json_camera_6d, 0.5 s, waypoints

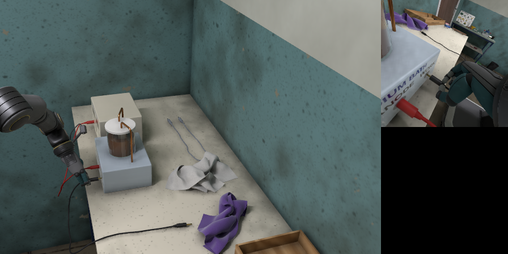R -322 175 1297, 33 74 58, 35 48 -81, 1, tips 15 28 91, 16 47 92, 6 37 61. Base. Camera 836, 4 -87 -50
{"arm": {"position": [-0.322, 0.175, 1.297], "rotation": [0.877, -0.470, 0.099, 0.347, 0.477, -0.808], "gripper": 0.001, "thumb": [0.015, 0.028, 0.091], "index": [0.016, 0.047, 0.092], "middle": [0.006, 0.037, 0.061]}, "base": [0.000, 0.000, 0.000]}

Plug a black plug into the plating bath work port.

{"arm": {"position": [-0.315, 0.174, 1.299], "rotation": [0.877, -0.471, 0.099, 0.347, 0.476, -0.808], "gripper": 0.000, "thumb": [0.015, 0.038, 0.087], "index": [0.018, 0.037, 0.086], "middle": [0.006, 0.037, 0.055]}, "base": [0.000, 0.000, 0.000]}
